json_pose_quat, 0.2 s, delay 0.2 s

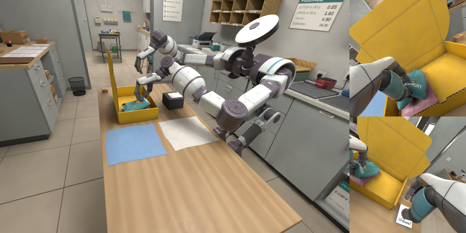R 779 -330 177, 1 0 -100, 100 1 1, 31, tips 22 32 153, 30 84 155, 6 84 155. L 863 -55 96, 19 1 -98, -98 -1 -19, 0, tips 20 -51 151, 30 -70 155, 6 -69 154. Base. Camera 1065 842 525, -37 -77 -52, -92 39 7
{"right": {"position": [0.779, -0.330, 0.177], "rotation": [0.002, 0.705, 0.709, 0.004], "gripper": 0.031, "thumb": [0.022, 0.032, 0.153], "index": [0.030, 0.084, 0.155], "middle": [0.006, 0.084, 0.155]}, "left": {"position": [0.863, -0.055, 0.096], "rotation": [0.071, -0.707, 0.701, -0.067], "gripper": 0.000, "thumb": [0.020, -0.051, 0.151], "index": [0.030, -0.070, 0.155], "middle": [0.006, -0.069, 0.154]}, "base": [0.000, 0.000, 0.000]}

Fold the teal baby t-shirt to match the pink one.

{"right": {"position": [0.779, -0.329, 0.177], "thumb": [0.022, 0.033, 0.153]}, "left": {"position": [0.861, -0.055, 0.073], "rotation": [0.038, -0.709, 0.703, -0.037], "thumb": [0.024, -0.069, 0.144], "index": [0.029, -0.055, 0.148], "middle": [0.006, -0.063, 0.151]}}
